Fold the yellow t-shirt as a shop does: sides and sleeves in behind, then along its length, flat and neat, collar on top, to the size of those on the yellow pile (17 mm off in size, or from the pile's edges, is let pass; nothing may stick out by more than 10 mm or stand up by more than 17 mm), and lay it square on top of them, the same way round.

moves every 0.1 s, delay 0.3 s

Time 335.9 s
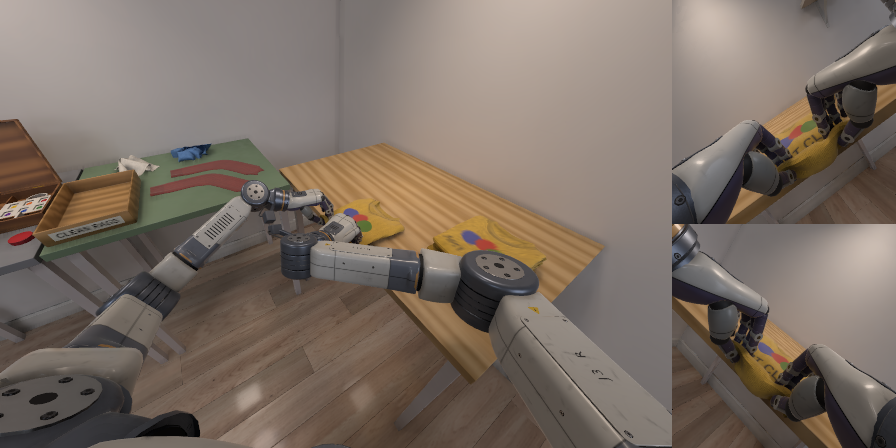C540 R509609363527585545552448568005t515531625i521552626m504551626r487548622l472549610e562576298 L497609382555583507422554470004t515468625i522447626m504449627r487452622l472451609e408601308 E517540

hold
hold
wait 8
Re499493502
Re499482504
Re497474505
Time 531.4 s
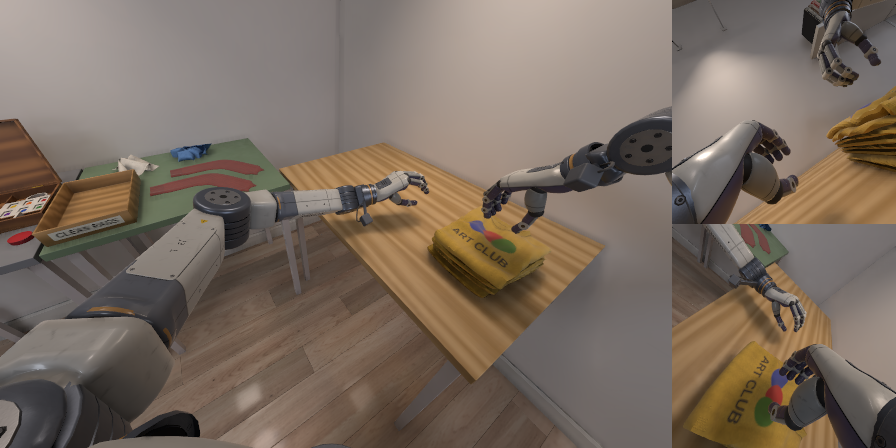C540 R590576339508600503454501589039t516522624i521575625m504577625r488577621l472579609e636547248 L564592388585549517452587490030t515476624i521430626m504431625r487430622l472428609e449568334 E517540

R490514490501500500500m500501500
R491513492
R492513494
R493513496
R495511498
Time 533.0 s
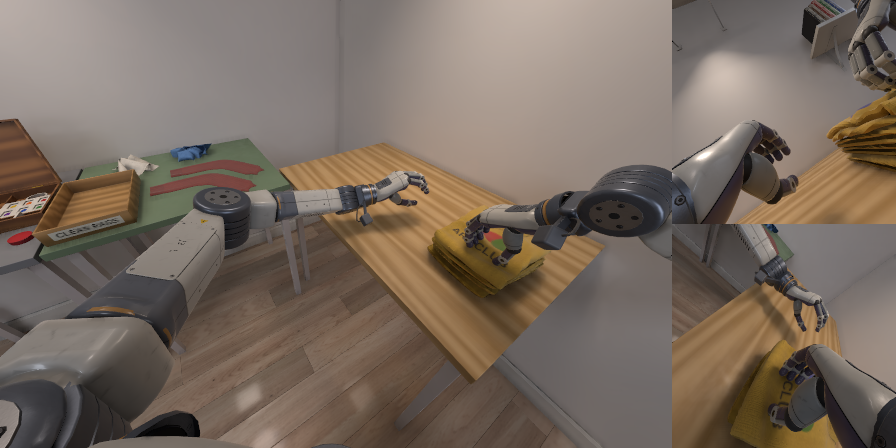C540 R582589332508599506453498588043t515518624i521576625m504577625r488577621l472579609e638553242 L564592388585549517452587490030t515476624i521430626m504431625r487430622l472428609e449568334 E517540

R500505500
hold
hold
hold
Rt500499500
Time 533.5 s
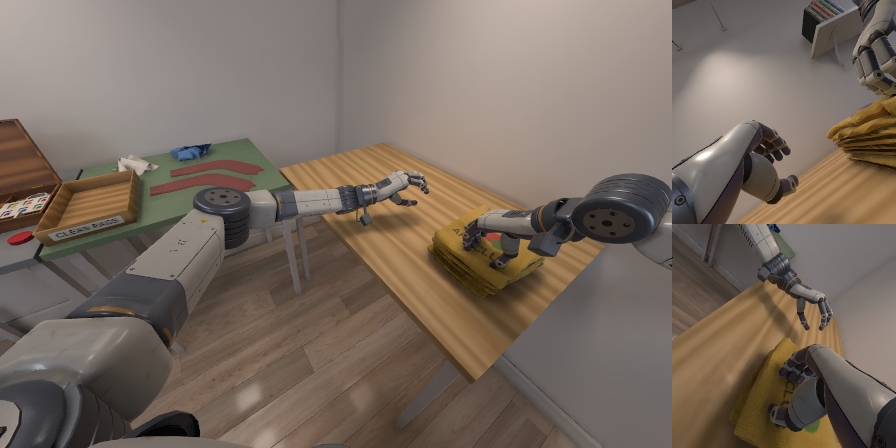C540 R582592332508599506453498588043t515518624i521576625m504577625r488577621l472579609e638554241 L564592388585549517452587490030t515476624i521430626m504431625r487430622l472428609e449568334 E517540

hold
R500501500
Rt500499501
R500502500
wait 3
Rt499500500
hold
R501501501
Rt500499499
R502501501
R502501501
R503501501
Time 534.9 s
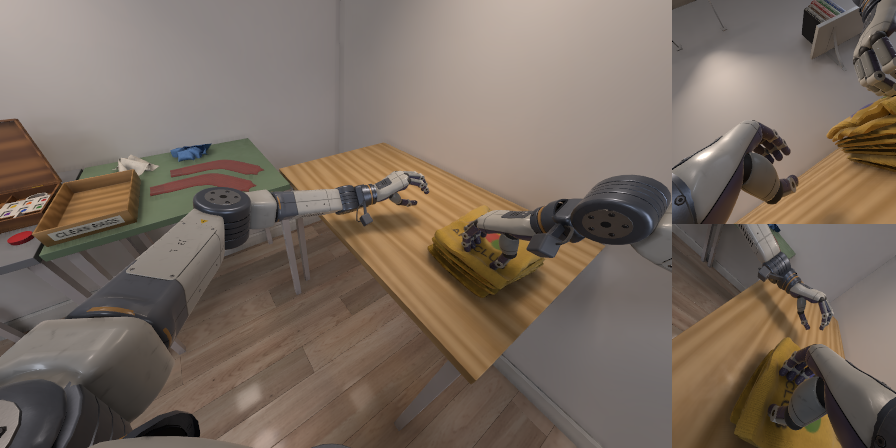C540 R582593332508599506453498588044t515517625i521576625m504577625r488577621l472579609e639554241 L564592388585549517452587490030t515476624i521430626m504431625r487430622l472428609e449568334 E517540

R503501501
R503500502
Ri500501500
R502501501
R502501501t499500501
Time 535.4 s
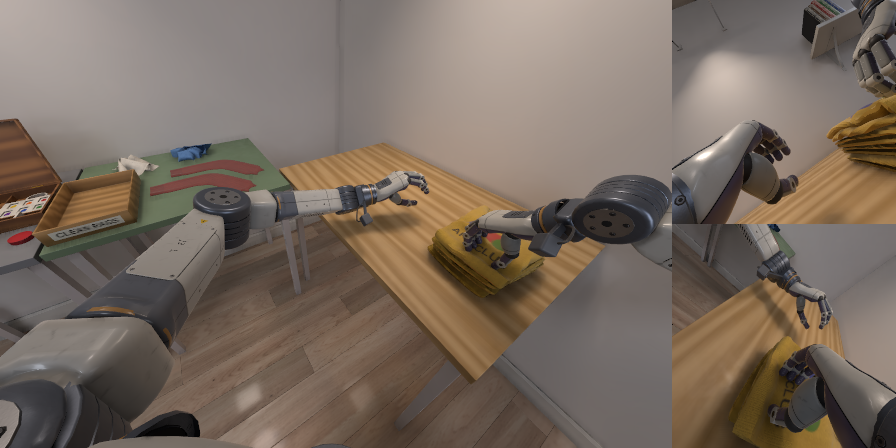C540 R583593332508599506453498588044t515517624i521576625m504577625r488577621l472579609e639555241 L564592388585549517452587490030t515476624i521430626m504431625r487430622l472428609e449568334 E517540

Rt499501501
R501501501
hold
Ri500500501
hold
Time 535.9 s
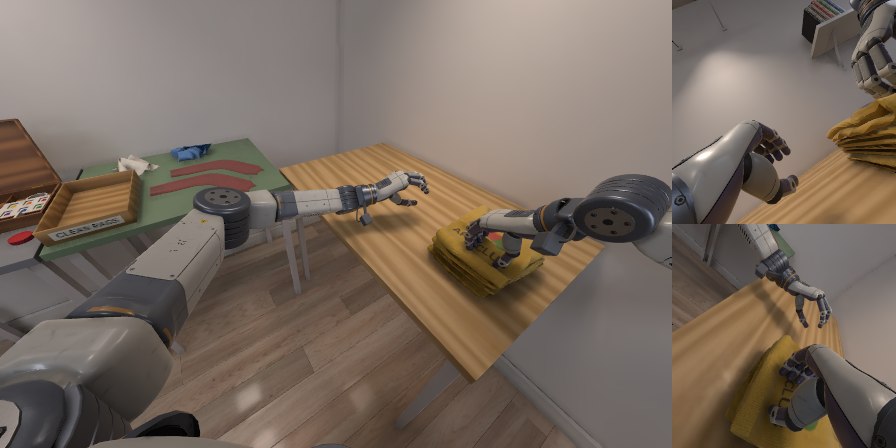C540 R584593333508599506453498588044t515517625i521577625m504577625r488577621l472579609e639555241 L564592388585549517452587490030t515476624i521430626m504431625r487430622l472428609e449568334 E517540

hold
Rt499500499
hold
Ri500500499
R501501501
R502501501
R502501501
R502500501
R502501501t500500501
R502501501
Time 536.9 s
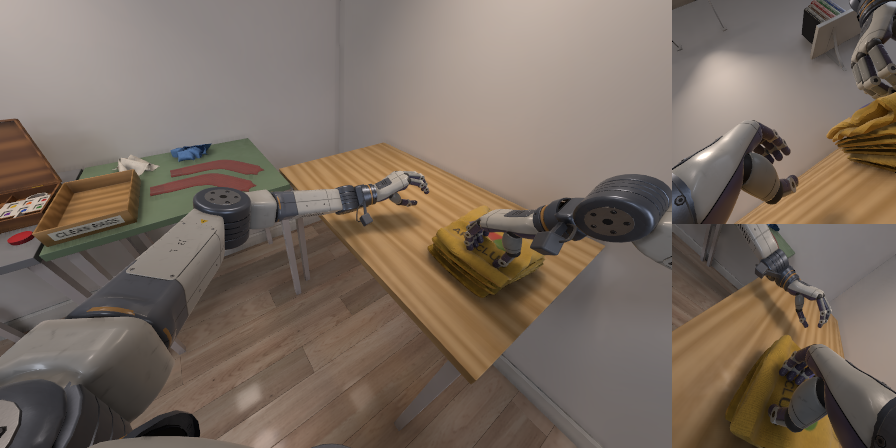C540 R585593333508599506453498588044t515517624i521576625m504577625r488577621l472579609e639555241 L564592388585549517452587490030t515476624i521430626m504431625r487430622l472428609e449568334 E517540

hold
hold
hold
R500497500
R500494500t500499499
R500493501
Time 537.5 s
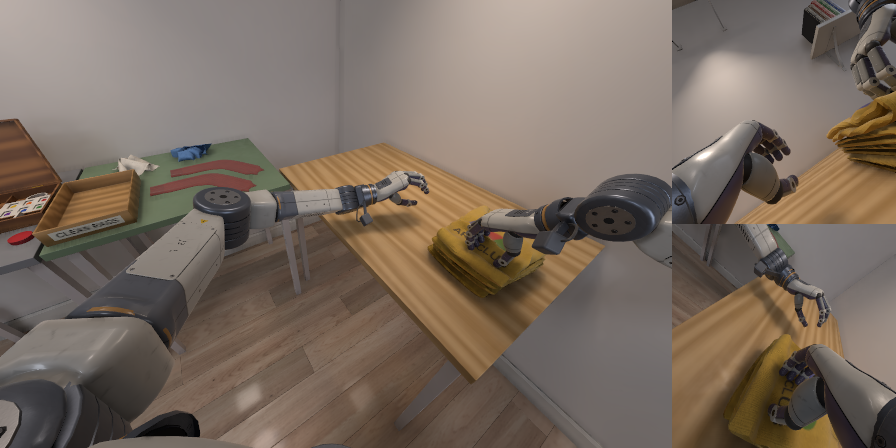C540 R585593333508599506453498588044t515518625i521576625m504577625r488577621l472579609e639555241 L564592388585549517452587490030t515476624i521430626m504431625r487430622l472428609e449568334 E517540

R500492501
R500491500
R500492500
R500496500
hold
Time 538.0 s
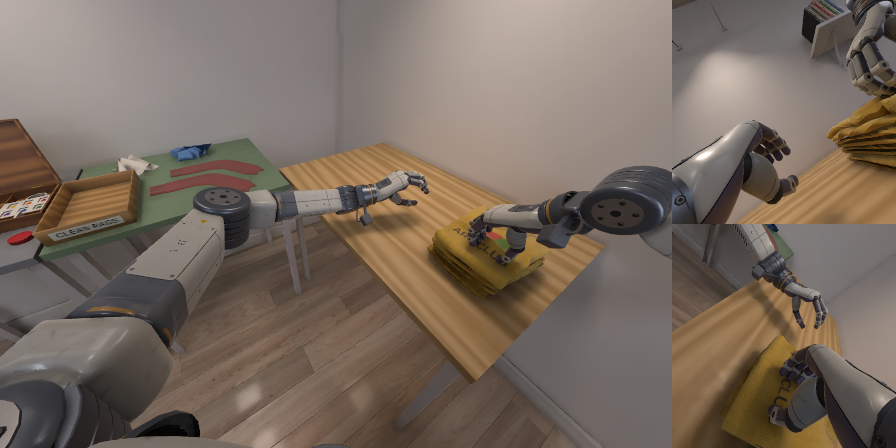C540 R585590333508599506453498588044t515517624i521576625m504577625r488577621l472579609e638554241 L564592388585549517452587490030t515476624i521430626m504431625r487430622l472428609e449568334 E517540

hold
R502496502t500488500i500513500m500512500r500512500l500512499
R504491505498501500500t500476500i500524500m500522500r500522501l500520496
R506488509497501500500t500474499i500524499m500524500r500526500l500521493
R508486512497501500500t500482498i500514499m500518499
R510484513497500500500t500492499r500508499l500506497
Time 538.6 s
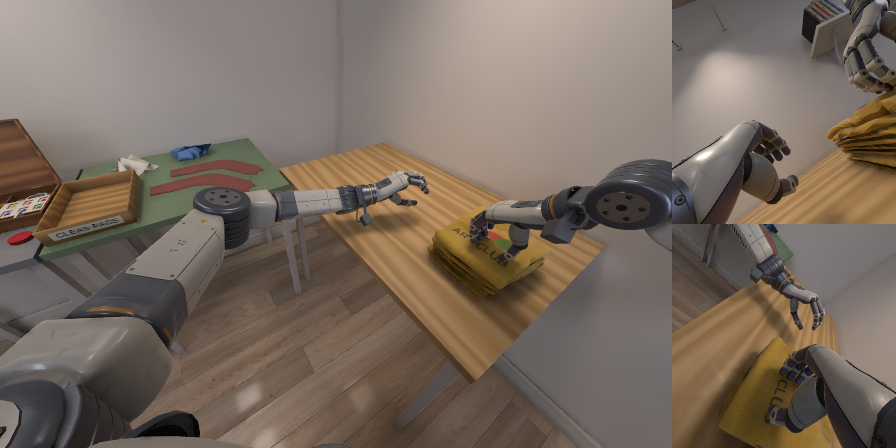C540 R586587333508599506453498588050t515514624i521579625m504580626r487580621l472583610e638553242 L564592388585549517452587490030t515476624i521430626m504431625r487430622l472428609e449568334 E517540

R511483515496500500500i500503500m500504500r500503500
R512483517496501499500
R512484519497501499500
R513485520497501499500
R514486521497501498500
